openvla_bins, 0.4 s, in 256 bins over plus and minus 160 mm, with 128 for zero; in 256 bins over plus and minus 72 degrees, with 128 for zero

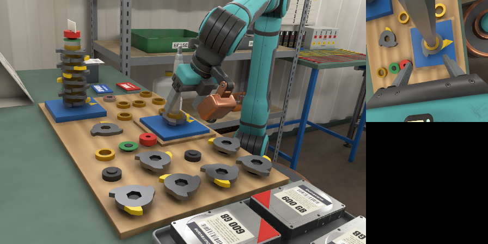R 0 -42 867, -38 67 64, 80 -11 59, 78. Camera 1255, 8 -92 -38

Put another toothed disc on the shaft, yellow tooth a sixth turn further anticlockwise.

101 169 69 132 112 118 228
